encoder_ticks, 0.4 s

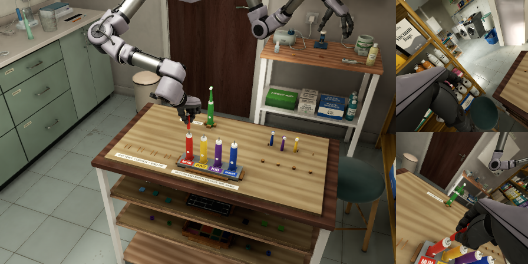R joints -21 54 109 93 -77 -93, 272 -368 228, 3 10 -99, -17 98 9, 1, tips 15 38 124, 21 54 125, 5 53 126, -12 43 56, -28 40 51. L joints 24 2 120 2 -107 1, 520 279 461, 0 0 -100, -100 0 0, 96, tips 15 12 123, 26 -105 124, 5 -106 125, -16 -106 122, -40 -102 103. Torso joints 781. Base. Camera 1026 -1175 953, -54 62 -58, 75 66 0
1809,2659,3292,3102,1169,987,1,15,38,124,21,54,125,5,53,126,-12,43,56,-28,40,51,2324,2072,3411,2072,830,2061,96,15,12,123,26,-105,124,5,-106,125,-16,-106,122,-40,-102,103,781,0,0,2048

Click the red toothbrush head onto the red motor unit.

1834,2632,3271,3091,1123,959,0,16,58,116,20,42,120,5,41,119,-12,42,56,-27,40,51,2325,2072,3411,2073,829,2061,96,15,12,123,26,-105,124,5,-106,125,-16,-106,122,-40,-102,103,781,0,0,2048
